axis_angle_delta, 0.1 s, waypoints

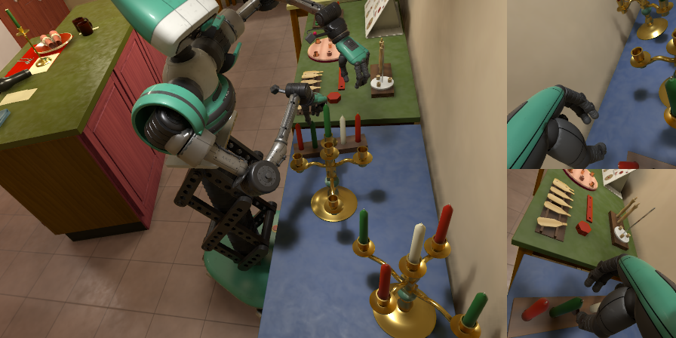R 331 195 180, -1 1 -100, 34 94 0, 37, tips 15 21 125, 24 73 125, 6 73 125, -10 40 66, -22 40 59. L 480 166 344, 0 0 -100, -76 65 0, 36, tips 15 -21 124, 23 -72 126, 6 -72 125, -10 -40 66, -22 -39 59. Base. Camera 503 -861 1022, -29 65 -70, 96 20 -22

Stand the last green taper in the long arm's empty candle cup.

right position: -0.3 0.1 -2.1; rotation: 0.00 -0.27 -0.96 0.7; gripper: 3.1; thumb: 0.0 0.3 0.0; index: 0.0 -0.3 0.0; middle: 0.0 -0.3 0.0; ring: 0.0 0.1 -0.1; little: 0.0 -0.1 -0.1
left position: 0.0 0.0 0.0; thumb: 0.0 0.0 0.0; index: 0.0 0.0 0.0; middle: 0.0 0.0 0.0; ring: 0.0 0.0 0.0; little: 0.0 0.0 0.0
base: 0.0 0.0 0.0
